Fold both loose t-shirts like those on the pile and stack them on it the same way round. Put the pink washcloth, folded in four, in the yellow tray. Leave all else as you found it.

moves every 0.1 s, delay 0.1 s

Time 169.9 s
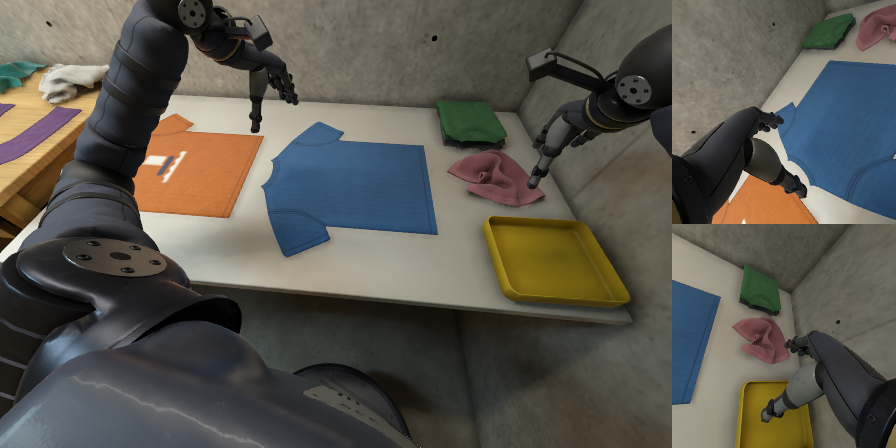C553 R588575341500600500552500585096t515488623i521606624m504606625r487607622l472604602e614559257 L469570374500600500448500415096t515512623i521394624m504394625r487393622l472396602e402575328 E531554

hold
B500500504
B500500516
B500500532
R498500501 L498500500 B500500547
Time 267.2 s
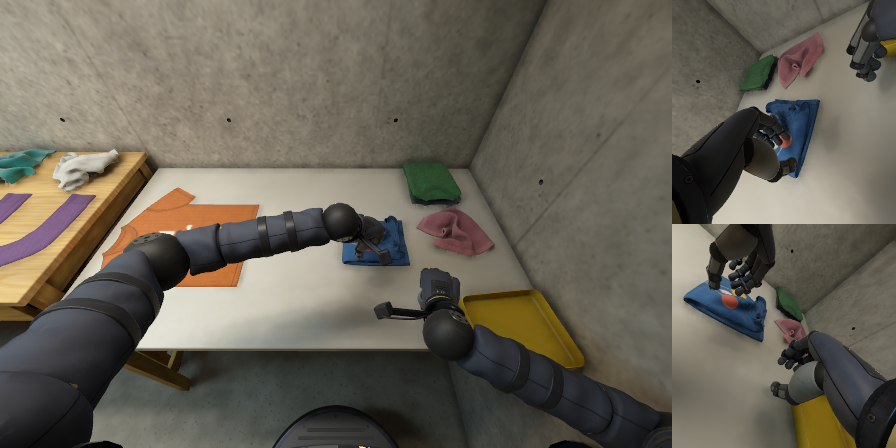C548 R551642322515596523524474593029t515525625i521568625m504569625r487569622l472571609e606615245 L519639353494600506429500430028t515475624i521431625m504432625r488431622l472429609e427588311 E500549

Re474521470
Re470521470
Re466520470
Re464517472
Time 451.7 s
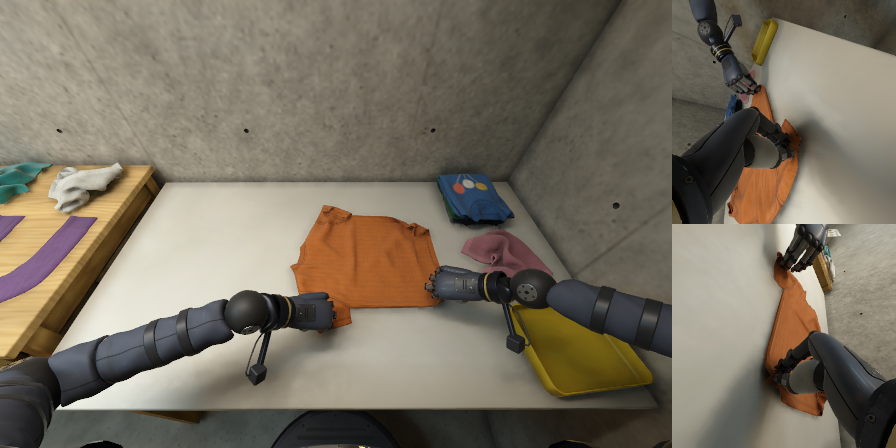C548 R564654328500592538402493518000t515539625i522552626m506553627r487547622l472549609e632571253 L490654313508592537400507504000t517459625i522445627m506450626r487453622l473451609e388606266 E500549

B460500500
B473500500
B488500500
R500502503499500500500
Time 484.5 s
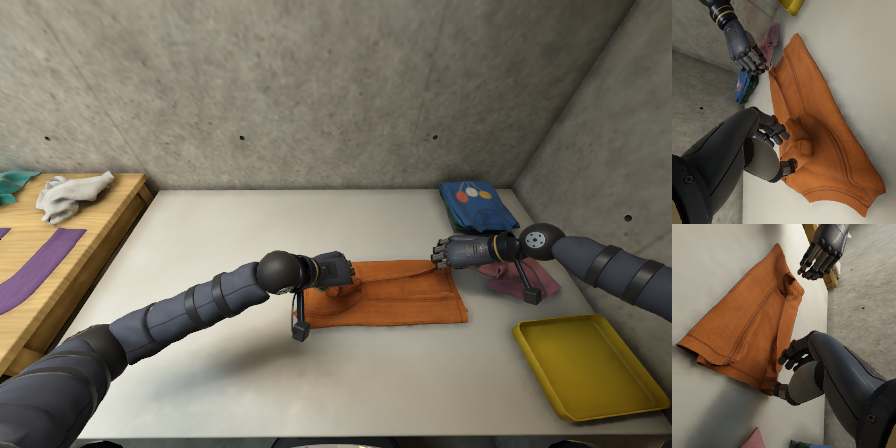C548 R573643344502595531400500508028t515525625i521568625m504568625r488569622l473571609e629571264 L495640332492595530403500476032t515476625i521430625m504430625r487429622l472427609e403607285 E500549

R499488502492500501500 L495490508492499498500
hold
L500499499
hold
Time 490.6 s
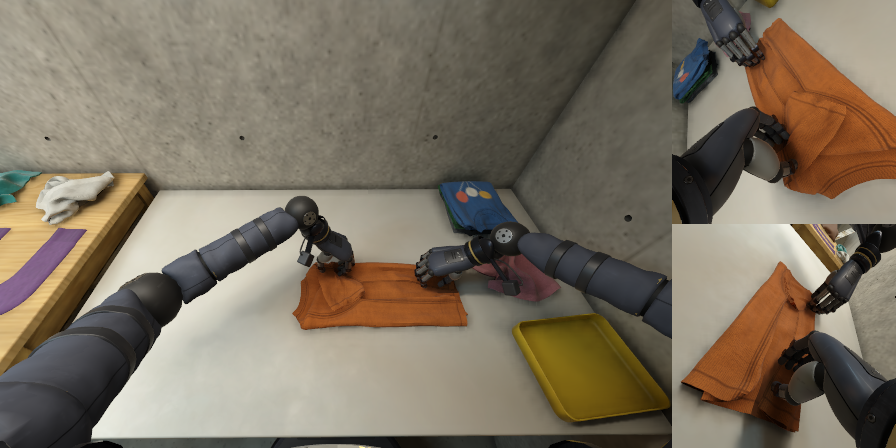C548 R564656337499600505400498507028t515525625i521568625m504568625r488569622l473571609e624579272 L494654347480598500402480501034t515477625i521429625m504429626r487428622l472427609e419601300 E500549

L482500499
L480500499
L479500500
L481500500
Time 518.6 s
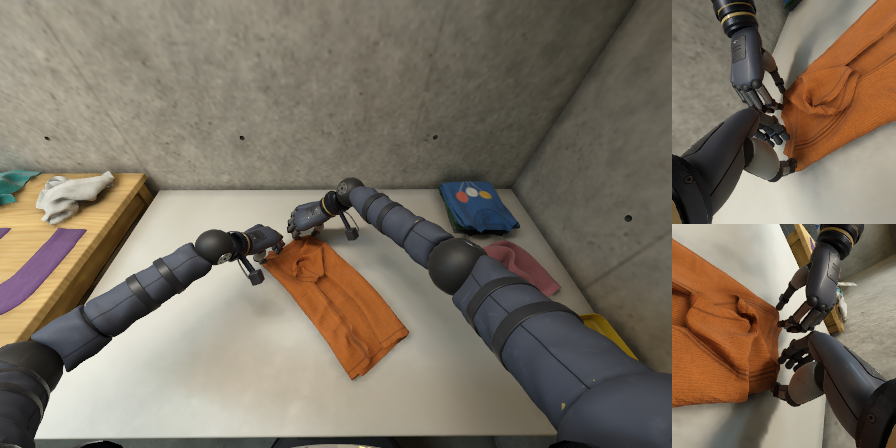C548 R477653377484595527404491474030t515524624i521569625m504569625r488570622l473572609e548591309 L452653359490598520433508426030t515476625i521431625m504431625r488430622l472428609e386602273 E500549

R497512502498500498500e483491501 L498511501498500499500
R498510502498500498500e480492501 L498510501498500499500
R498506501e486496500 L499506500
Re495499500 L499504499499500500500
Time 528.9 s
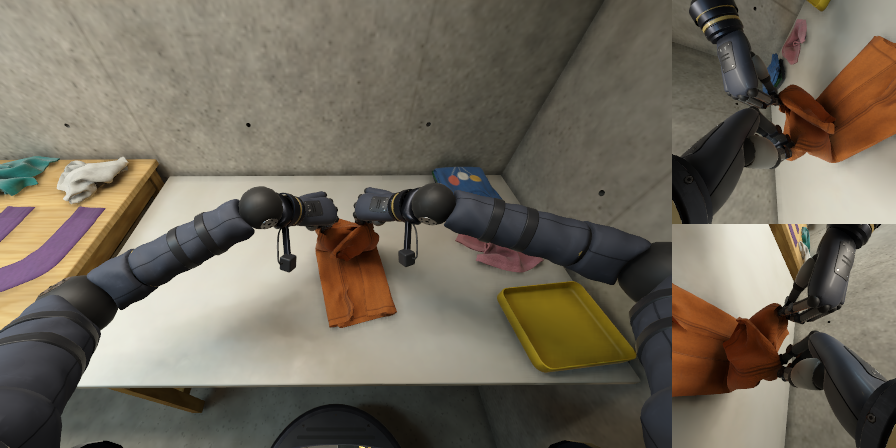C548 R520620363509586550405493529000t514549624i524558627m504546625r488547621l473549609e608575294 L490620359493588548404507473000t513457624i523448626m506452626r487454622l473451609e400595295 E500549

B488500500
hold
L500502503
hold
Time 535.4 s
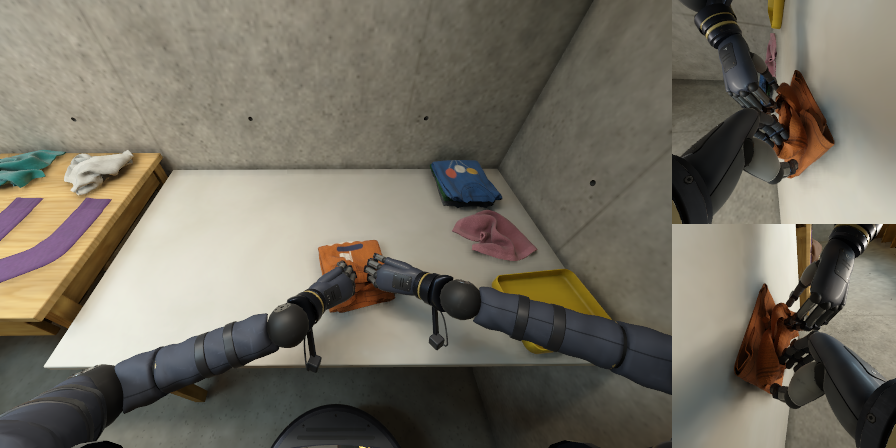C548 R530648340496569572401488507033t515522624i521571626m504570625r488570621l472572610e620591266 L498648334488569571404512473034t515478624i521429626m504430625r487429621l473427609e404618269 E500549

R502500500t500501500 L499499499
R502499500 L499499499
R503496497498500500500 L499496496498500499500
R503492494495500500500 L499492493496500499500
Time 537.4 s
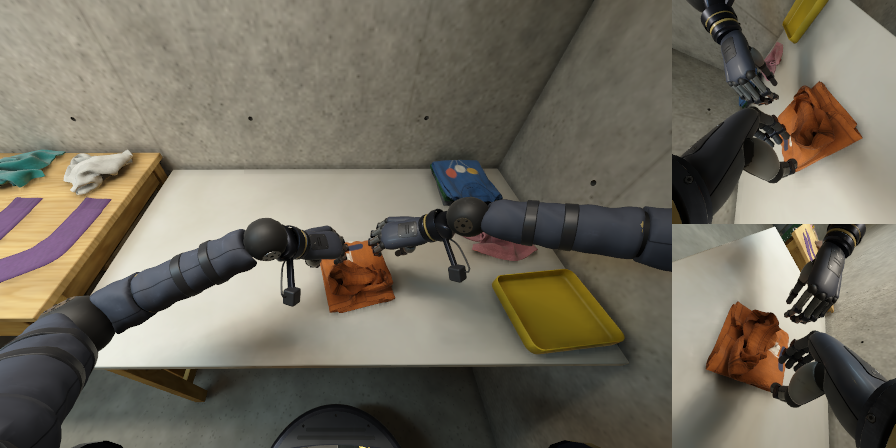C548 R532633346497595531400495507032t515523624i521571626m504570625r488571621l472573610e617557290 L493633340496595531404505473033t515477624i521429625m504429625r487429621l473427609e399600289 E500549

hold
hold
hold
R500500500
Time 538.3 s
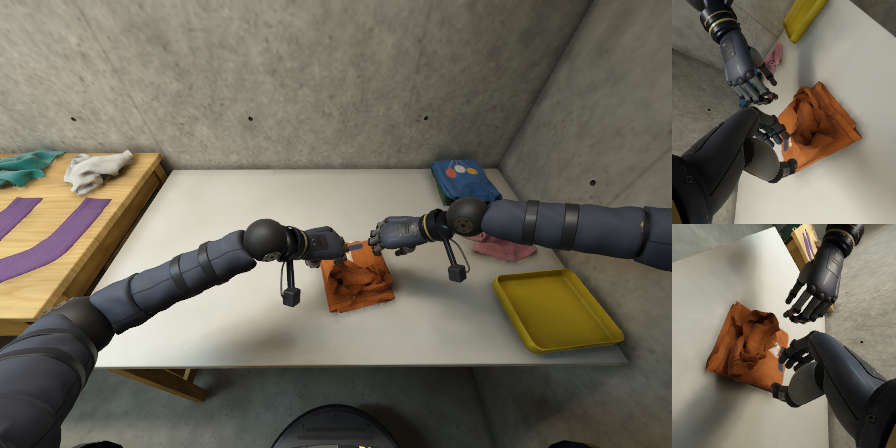C548 R532633346497595531400495507032t515523624i521571626m504570625r488571621l472573610e617557290 L493633340496595531404505473033t515477624i521429625m504429625r487429621l473427609e399600289 E500549

R491501518497492503500t500508499i500495499m500498499 L501500518498502496500t501491498i500504499m500502499
R487502525495489504500t500503500i500498500m500499500 L501502527497503494500t500497499i500501500m500501500
R486503526495488505500t500498500i500501500 L501503528497504494500t501492498i500504499m500503499
R488504522496489505500 L501504524497503495500t500505501i500499501m500500501
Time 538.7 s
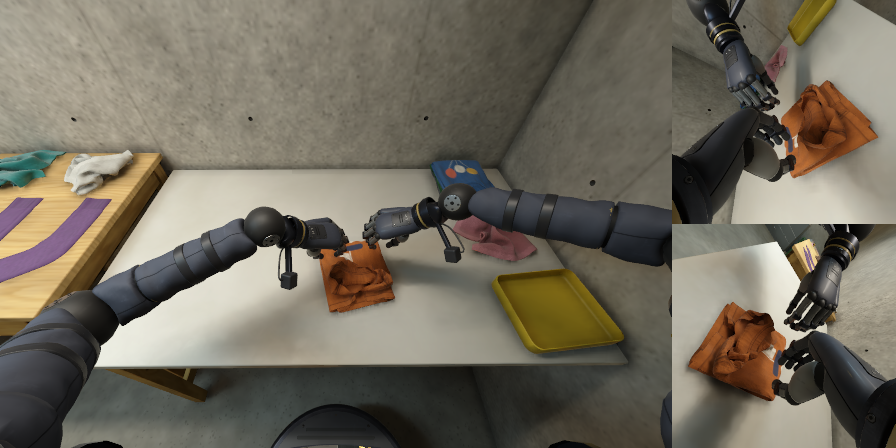C548 R527634355488596524401490494027t515527624i521568625m504569625r488570621l472572610e610564296 L494634349504596527403511477025t515471623i521432625m504431625r487430621l473428609e401599292 E500549

R490504517496491504500 L501504519498503495500
R492504513497494502500 L501504514498502496500
R494506509499496501500 L501506509499501498500
R496509505500497501500 L502509505499501499500
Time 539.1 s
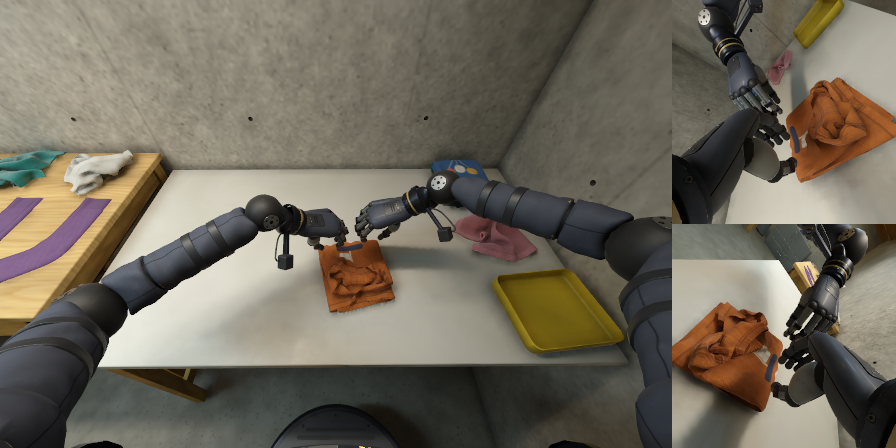C548 R523636361482597518402485484030t515524624i521570625m504569625r488570621l472572610e603570301 L495636355510597524403515479030t515475624i521431626m504430625r487430621l473428609e403598294 E500549

R498512501 L502513501
R499516499500500500500 L502516499
R499520498e495507501 L501519498
R499519498 L501519498
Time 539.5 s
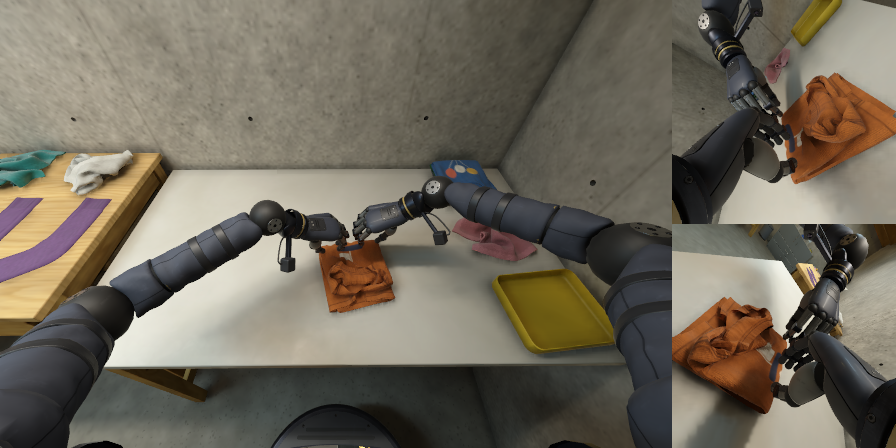C548 R522643361481597518403484483030t515524624i521570625m504569625r488570621l472572610e600574302 L496643355511597523403515480030t515476624i521431626m504430625r487430621l473428609e404601293 E500549

R500515498 L501516498
R501510495 L502510497
R501504493 L503504494
R502502489 L504501489
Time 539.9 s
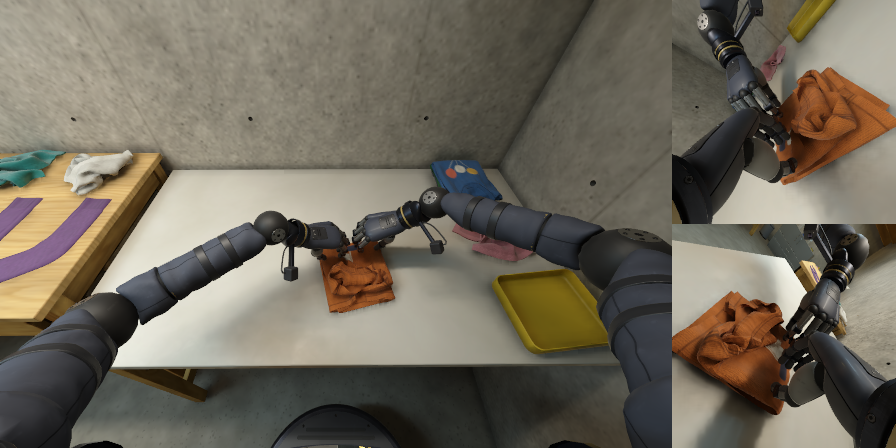C548 R522647359481597518403484483030t515524624i521570625m504569625r488570621l472572610e600576301 L496648354511597523403515480030t515476624i521431626m504430625r487430621l473428609e405603291 E500549

R503501485 L504501485
R504501481 L504501482
R505500480 L504500479
R505500480 L504500479
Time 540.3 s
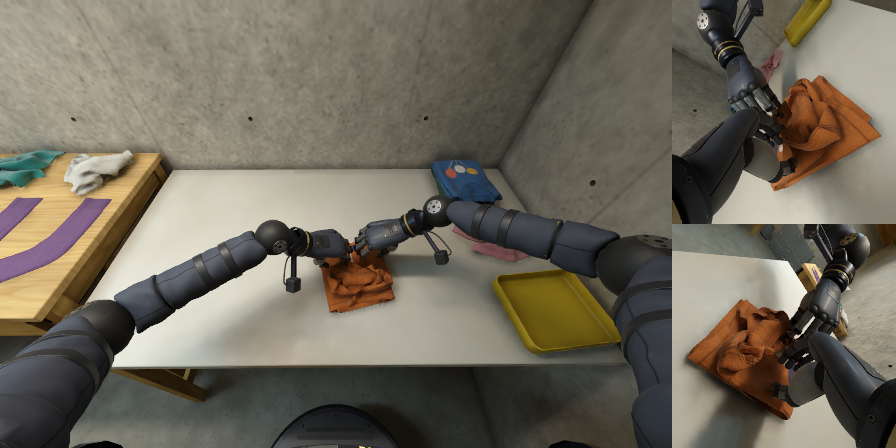C548 R524648352481597518403484483030t515524624i521570625m504569625r488570621l472572610e605576297 L498648347510597523403515480030t515476624i521431626m504430625r487430621l473428609e404605288 E500549

R505500481e513494491 L504501480
R505501482 L504501482
R504502484 L503502484
R503503485 L503502485
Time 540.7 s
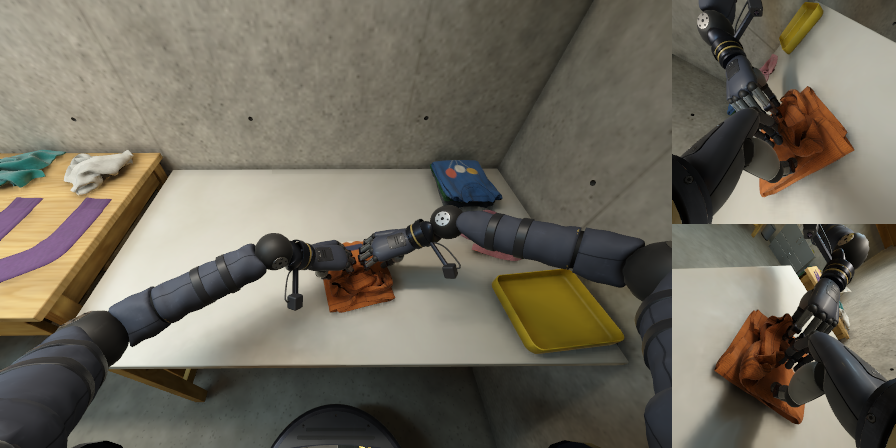C548 R526648344481597518403484483030t515524624i521570625m504569625r488570621l472572610e610574293 L500648339511597523403515480030t515476624i521431626m504430625r487430621l473428609e402607285 E500549

R503503486 L503503485
R503504485 L503504486
R504504486 L502504486
R504504486 L502504486
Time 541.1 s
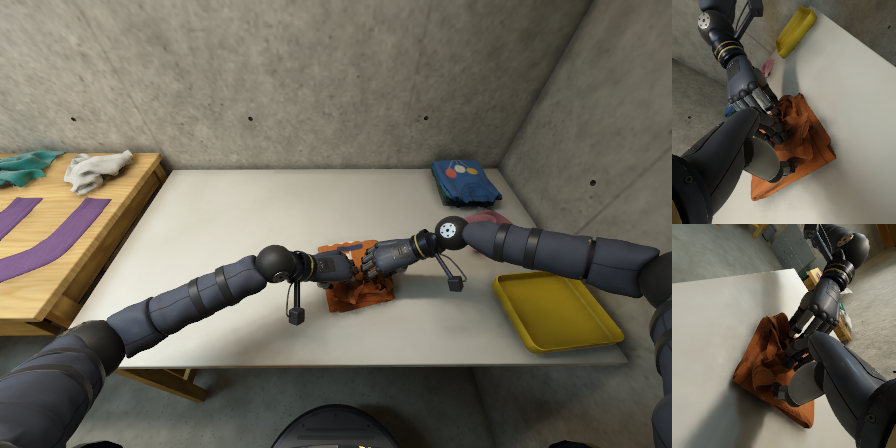C548 R527650338481597518403484483030t515524624i521570625m504569625r488570621l472572610e614574290 L501650332510597523403515480030t515476624i521431626m504430625r487430621l473428609e402609282 E500549

R504504486 L502503485
R504504485e507497493 L502503484
R504503483e507496493 L502503483
R505502482e509495491 L501504481
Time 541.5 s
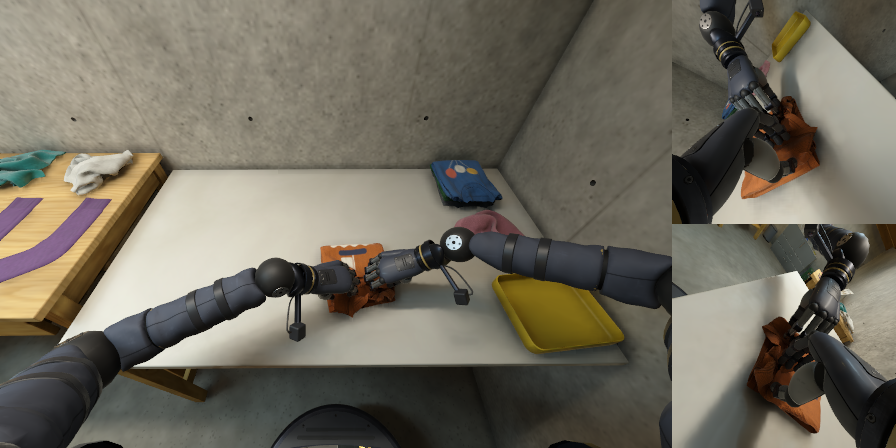C548 R529651331481597518403484483030t515524624i521570625m504569625r488570621l472572610e617573286 L502651325511597523403515480030t515476624i521431626m504430625r487430621l473428609e401611278 E500549

R506503481 L501503479
R506503481 L501503479
R506502482 L501502481
R507502485 L501502484
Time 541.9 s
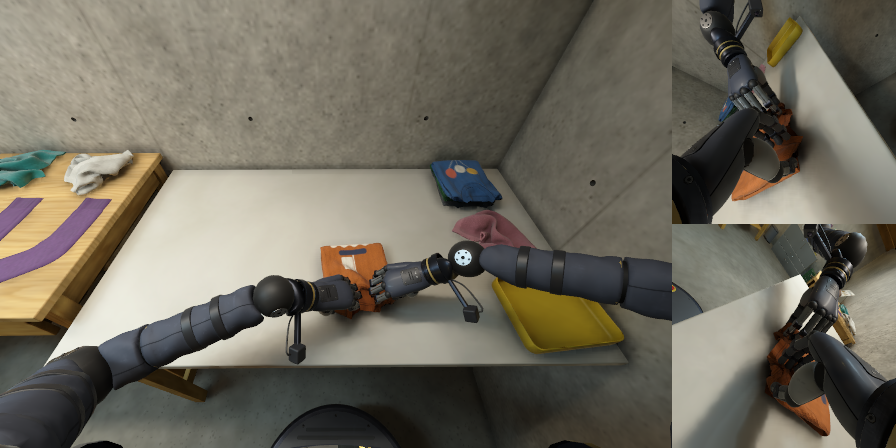C548 R531652323481597518403484483030t515524624i521570625m504569625r488570621l472572610e620572282 L502652317511597523403515480030t515476624i521431626m504430625r487430621l473428609e399613273 E500549

R507501490 L501502488
R507498495500501500500 L499498494500499500500
R506494499500503499500 L497494498500498501500
R507487502500507498500 L494487500500497501500
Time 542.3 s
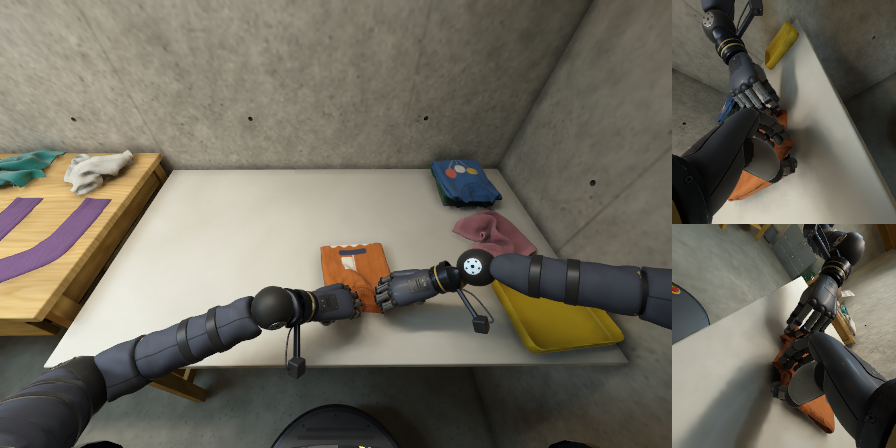C548 R534652320482597518402485485030t515524624i521570625m504569625r488570621l472572610e623571278 L501652314510597523404515478030t515476624i521431626m504430625r487430621l473428609e399614271 E500549

R507479505500510498500 L490479502500495502500
R506473508500513498500 L486473504499493503500
R506469511500515497500e506476497 L485469506499492503500
R505474511500513497500e505479498 L487474506499493502500
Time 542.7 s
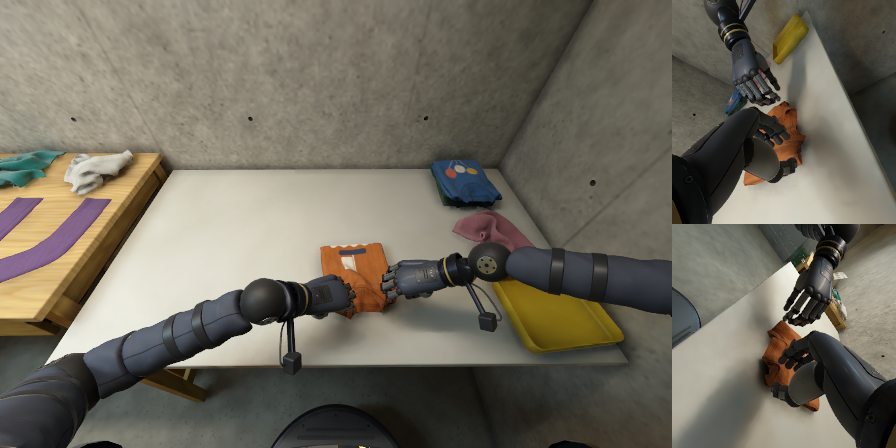C548 R538641324489597521401488503030t515524624i521570625m504569625r488570621l472572610e626562276 L496641315504597523406511469030t515476624i521431626m504431625r487430621l473428609e397612272 E500549

R502487506e502491499
Re500499500
L501500500
hold
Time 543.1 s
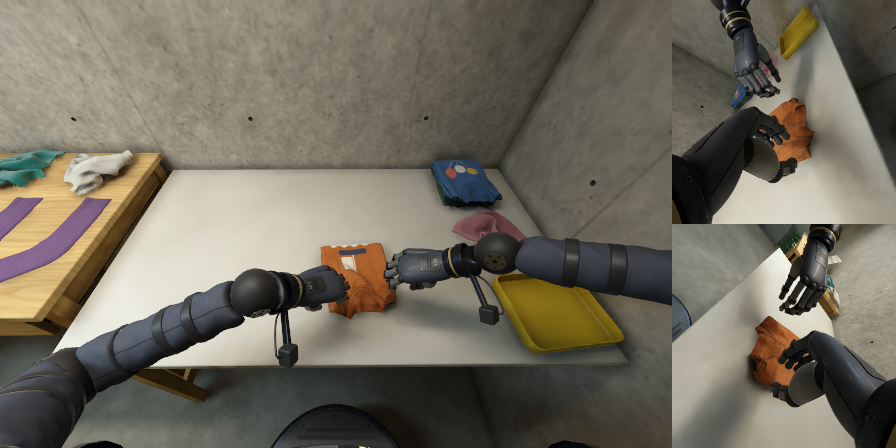C548 R538637325492597521401490509030t515524624i521570625m504569625r488570621l472572610e626560276 L494638316503597523407511466030t515476624i521431626m504431625r487430621l473428609e396611273 E500549

hold
R494500517498505500500t500496500i500504500m500505500r500505500l501505500 L500500520499495500500t500504500i500496500m500496500r500496500l500496500
R489500535497510500500t500493500i500507500m500508500r500508500l501508500 L500500541497491500500t500508500i500493500m500493500r500493500l500492500
R487501542496511499500e481498530 L500501549496490500500i500493500
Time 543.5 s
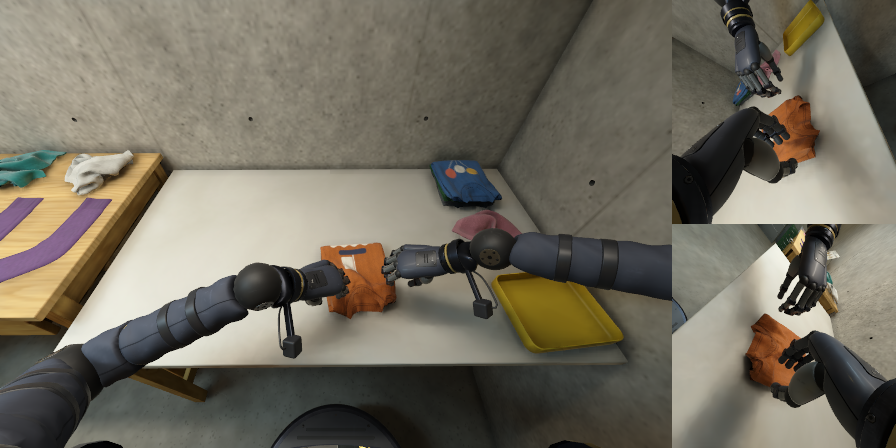C548 R536638333493598520402490516038t515521624i521573625m504573625r488574621l473576610e623561282 L494638325501598521409510460037t515479624i521427626m504427626r487427621l472424610e399611278 E500549

R488501541496511499500 L500501547496490499500m500496500r500496500
R488500537497511499500 L500500543497490499500
R489500534498510499500 L500500539497490500500
R490500532497509499500 L500501537497491500500
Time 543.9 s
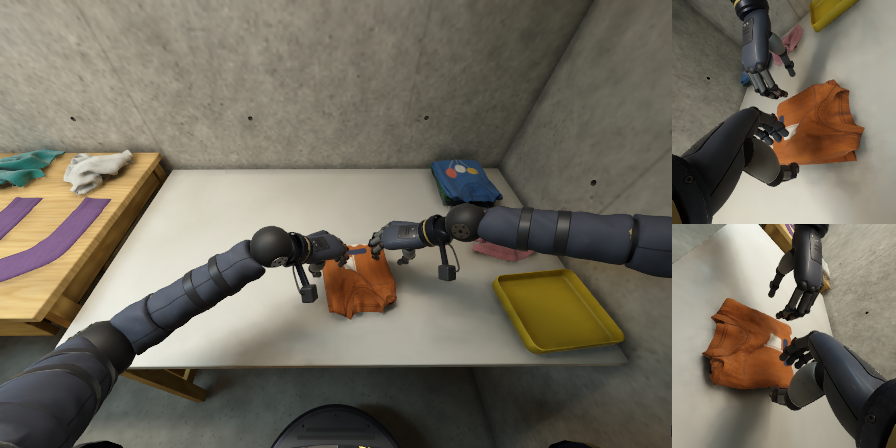C548 R532638349497599515405493532045t515517624i521577625m504577625r488578621l473580610e615561293 L495638343499599515416507446045t515483624i521423626m504423626r487423621l473420609e407610285 E500549

R491502530497509499500 L500501536497492500500
R492502528497509499500 L500502532497492500500
R493501525497508499500e483497515 L500502528497492500500
R494501521497507499500 L500501524497493500500
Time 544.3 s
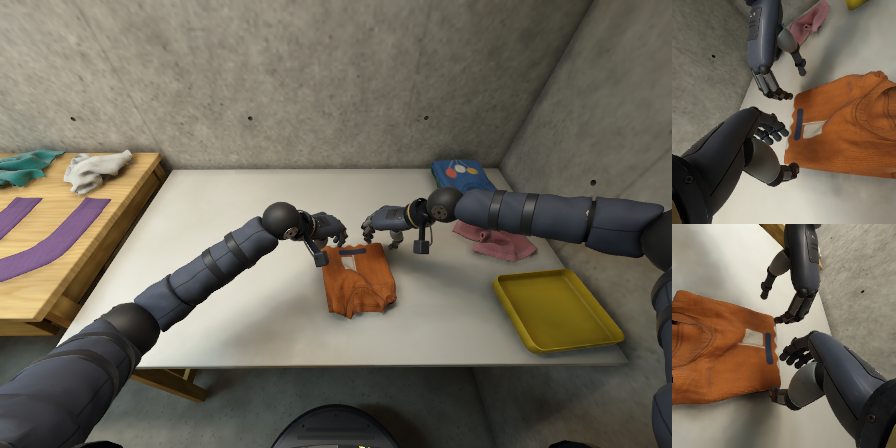C548 R528639361500600509410496544045t515517624i521577625m504577625r488578621l473580610e606561300 L495639357497600509423504436046t515484624i521423626m504423626r487423621l473420609e414608291 E500549

R495502519497507499500 L500502521497494500500
R497503515497506499500 L500503517497495501500
R498503512497506499500 L500503513497495501500
R499505509497505499500 L501504509497495500500
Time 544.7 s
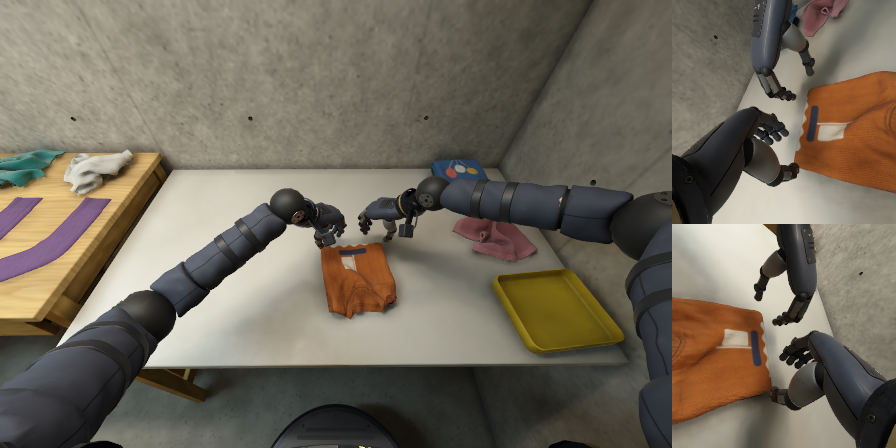C548 R527640367503600504415500553045t515517624i521577625m504577625r488578621l473580610e601561304 L495640364496600504429500430046t515484624i521423626m504423626r487423621l473420609e419606295 E500549

R499508507497505498500 L500508507496496500500
R500511506497504498500 L500512507496497501500
R499515506497504498500 L500515506496497502500
R500519506497504498500 L500518505496497502500
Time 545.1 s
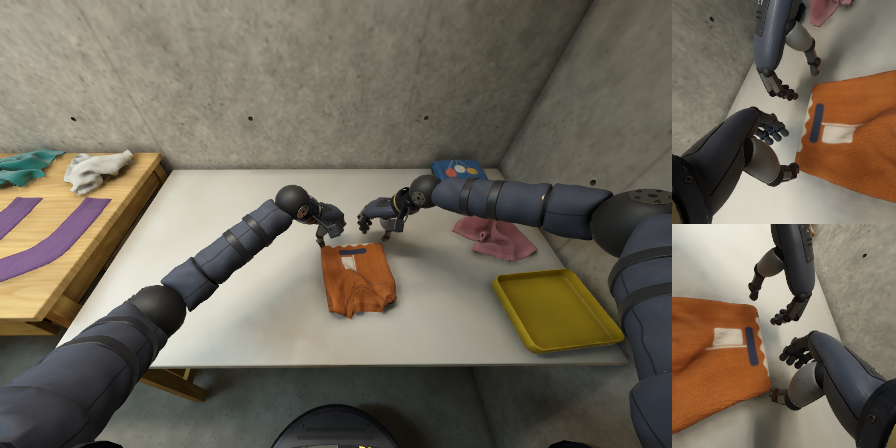C548 R527645370505600499419505558045t515517624i521577625m504577625r488578621l473580610e596564307 L495645367495600497433494426046t515484624i521423626m504423626r487423621l473420609e423606297 E500549

R500521504496503497500 L501520504496497501500
R500522503496503497500 L500522503496497501500
R499521502497502497500 L500522502497498502500
R499513501 L500514501498499502500
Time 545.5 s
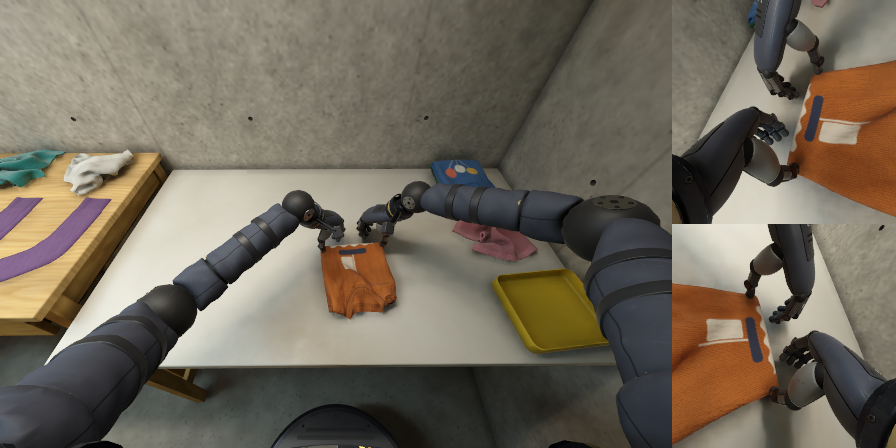C548 R527654372509599493422512561045t515517624i521577625m504577625r488578621l473580610e590569309 L495654369493599491436488424046t515484624i521423626m504423626r487423621l473420609e427607298 E500549

Re496500502
R500500500500500500500
hold
hold
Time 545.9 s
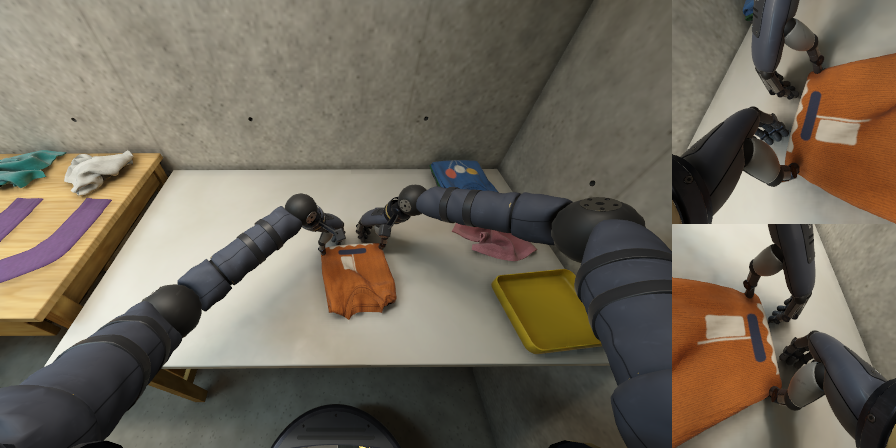C548 R527656372510599492422512561045t515517624i521577625m504577625r488578621l473580610e589569310 L495656369492599490436487424046t515484624i521423626m504423626r487423621l473420609e428607298 E500549

Rt500499501
hold
Lt500499501 B499500500
B498500499
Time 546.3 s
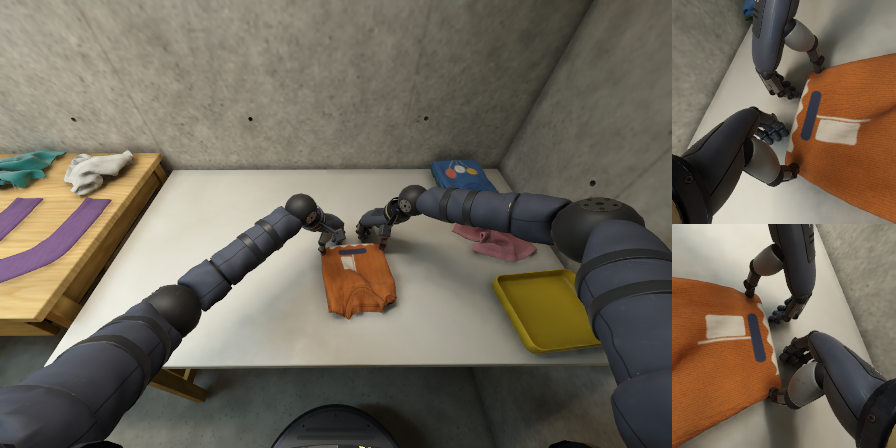C548 R527656372510599492422512561046t515516625i521577625m504577625r488578621l473580610e589569309 L495656369492599490436487424046t515484624i521423626m504423626r487423621l473420609e428607298 E500549

B496500498
Rt500501500 B494500497
B493500497
R500499499 B492500496
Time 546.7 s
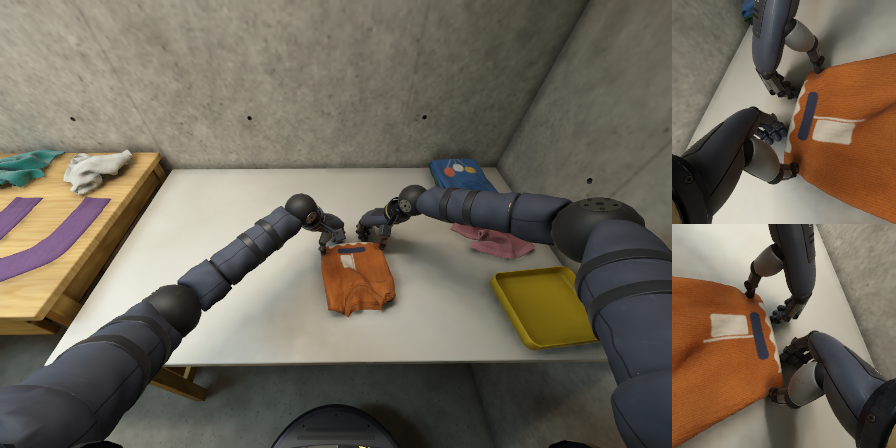C548 R527656372510599492422512561045t515517625i521577625m504577625r488578621l473580610e589569309 L495656369492599490436487424045t515483625i521423626m504423626r487423621l473420609e428607298 E500549

Rt500500499 Lt500500499 B491500496
B491500496
Lt500501499 B490500496
B490500495
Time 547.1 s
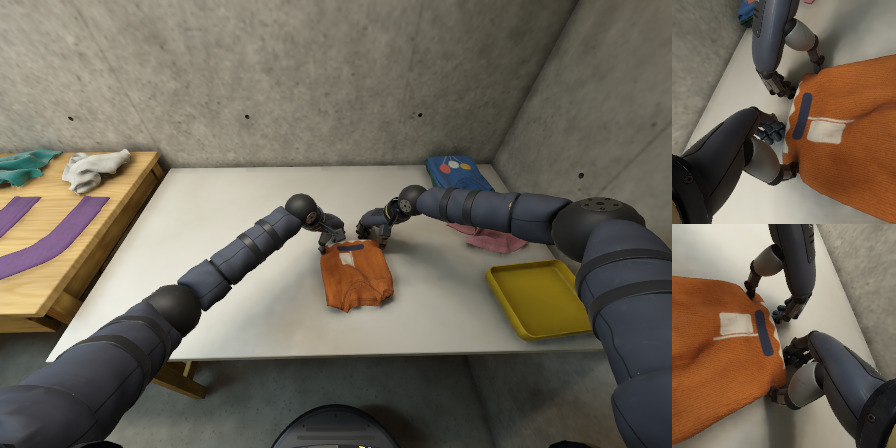C548 R527656372510599492422512561045t515517624i521577625m504577625r488578621l473580610e589569309 L495656369492599490436487424045t515482624i521423626m504423626r487423621l473420609e428607297 E500549

B490500495
Lt500501500 B490500495
B490500496
B491500496
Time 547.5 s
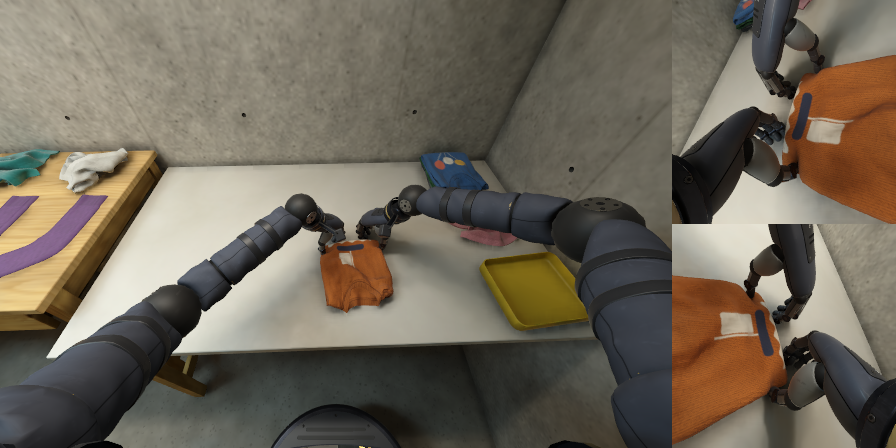C548 R527656372510599492422512561045t515517624i521577625m504577625r488578621l473580610e589569309 L495656369492599490436487424045t515483624i521423626m504423626r487423621l473420609e428607298 E500549

B492500497
Lt500500501 B493500497
B495500498
B497500498
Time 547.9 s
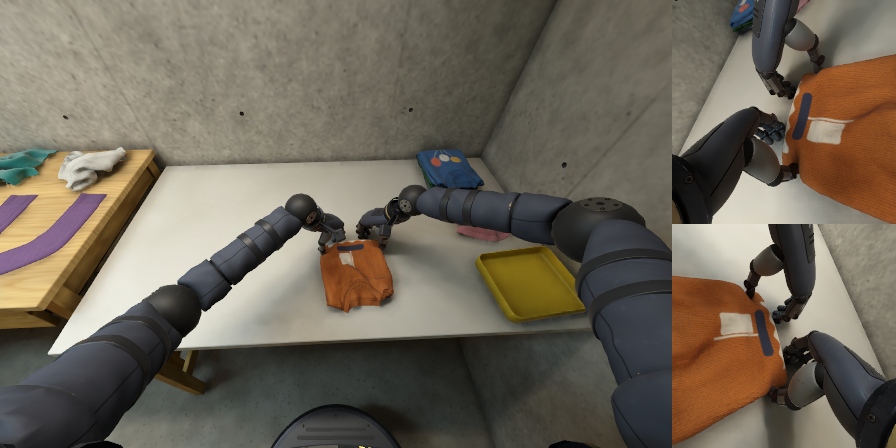C548 R527656372510599492422512561045t515517624i521577625m504577625r488578621l473580610e589569310 L495656369492599491436487424046t515484625i521423626m504423626r487423621l473420609e428607298 E500549

B498500499
hold
B499500500
B498500499
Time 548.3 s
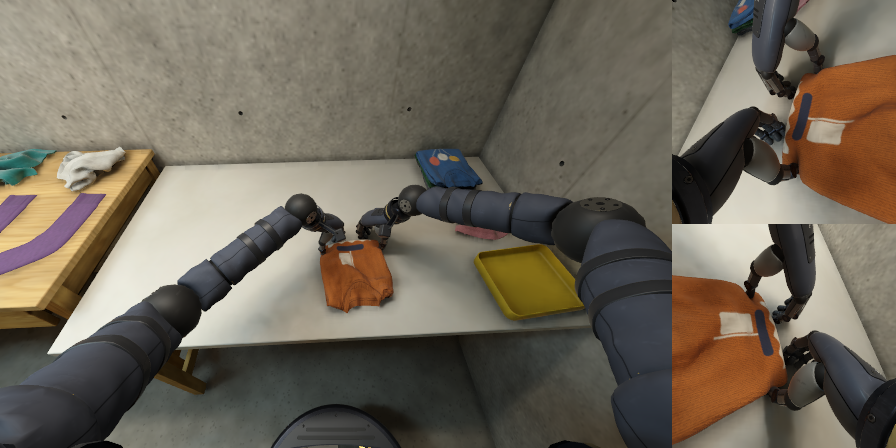C548 R527656372510599492422512561045t515517624i521577625m504577625r488578621l473580610e589569309 L495656369492599490436487424045t515483625i521423626m504423626r487423621l473420609e428607298 E500549

Lt501500499 B496500498
B494500498
B493500497
B492500497
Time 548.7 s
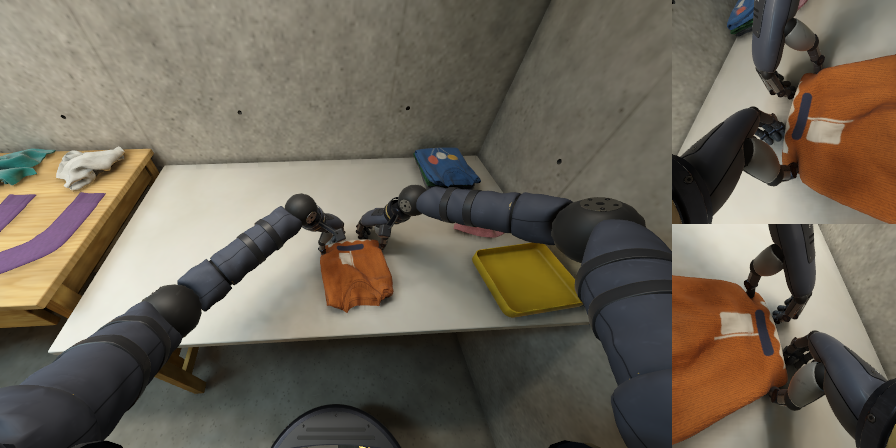C548 R527656372510599492422512561045t515517624i521577625m504577625r488578621l473580610e589569309 L495656369492599490436487424045t515483624i521423626m504423626r487423621l473420609e428607298 E500549

B492500496
B491500496
B490500495
Lt500500501 B489500495
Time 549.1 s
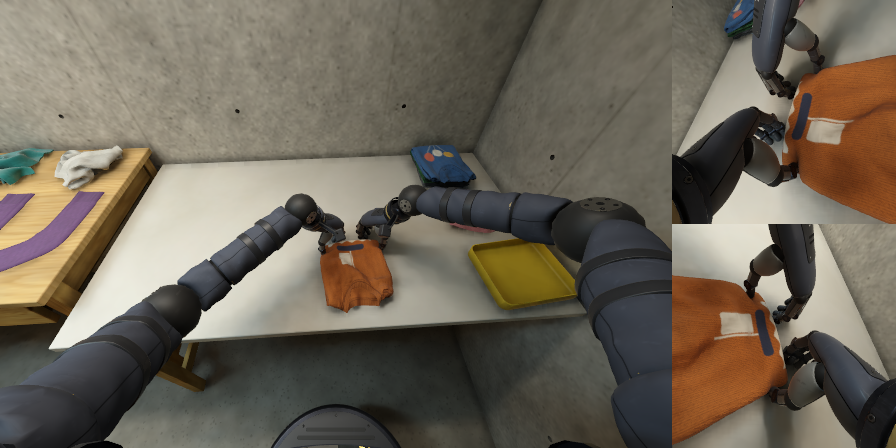C548 R527656372510599492422512561045t515517624i521577625m504577625r488578621l473580610e589569309 L495656369492599490436487424045t515483624i521423626m504423626r487423621l473420609e428607297 E500549

B490500495
B490500496
B490500496
B490500496
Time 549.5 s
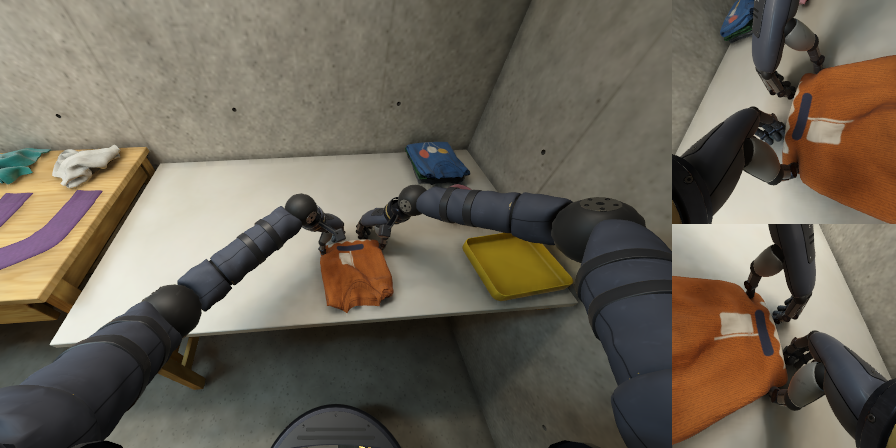C548 R527656372510599492422512561045t515517624i521577625m504577625r488578621l473580610e589569309 L495656369492599490436487424045t515483625i521423626m504423626r487423621l473420609e428607297 E500549

B491500496
B493500496
B494500497
B495500498
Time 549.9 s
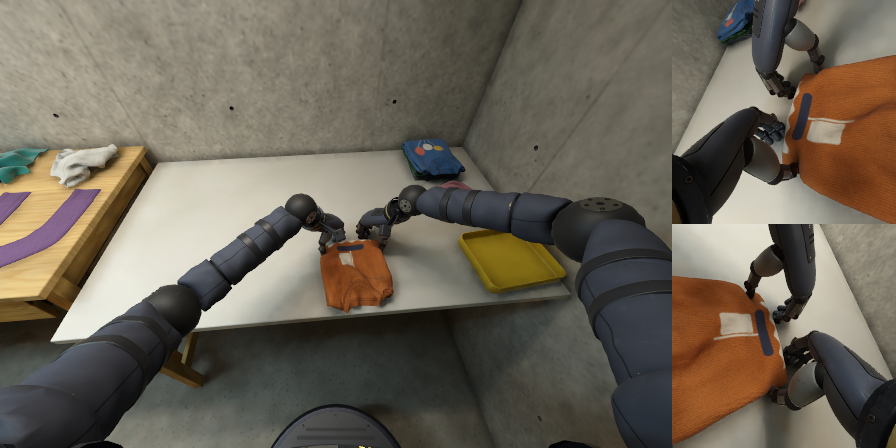C548 R527656372510599492422512561045t515517624i521577625m504577625r488578621l473580610e589569310 L495656369492599491436487424045t515483625i521423626m504423626r487423621l473420609e428607298 E500549

B496500499
B497500499
Lt500501499
B498500499
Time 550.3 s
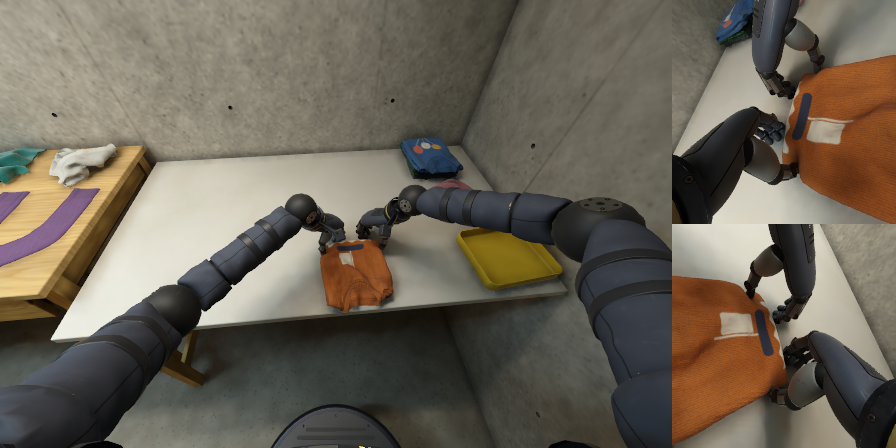C548 R527656372510599492422512561045t515517624i521577625m504577625r488578621l473580610e589569310 L495656369492599491436487424045t515483625i521423626m504423626r487423621l473420609e428607298 E500549

B496500499
B494500497
B492500496
B491500496
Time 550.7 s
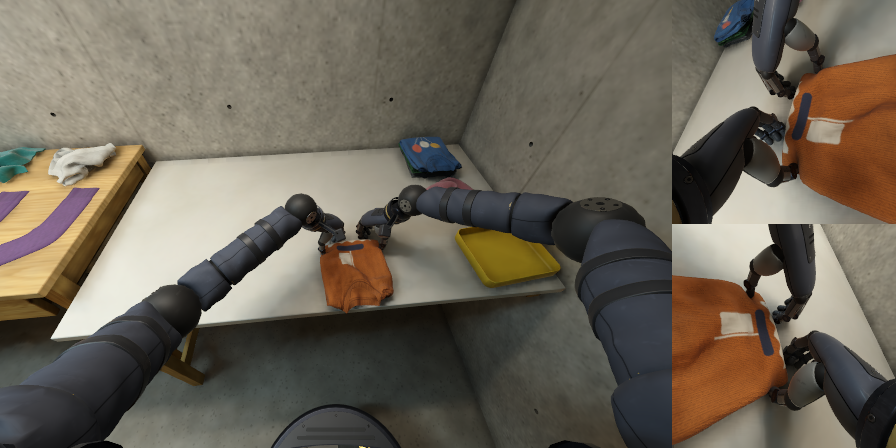C548 R527656372510599492422512561045t515517624i521577625m504577625r488578621l473580610e589569309 L495656369492599490436487424046t515484624i521423626m504423626r487423621l473420609e428607297 E500549

B492500497
Lt500499501 B494500497
B496500498
hold
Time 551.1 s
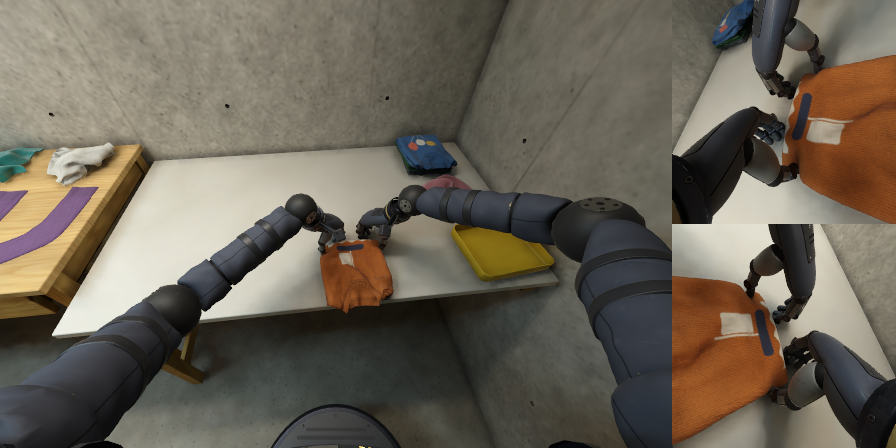C548 R527656372510599492422512561045t515517624i521577625m504577625r488578621l473580610e589569310 L495656369492599491436487424045t515483624i521423626m504423626r487423621l473420609e428607298 E500549

hold
hold
R501500491t500493500i500507500m500507500r500507500l500507500 L501500492t500507500i500494500m500494500r500494500l500494500
R502500482 L502500483t500510500i500493500m500493500r500492500l501495500
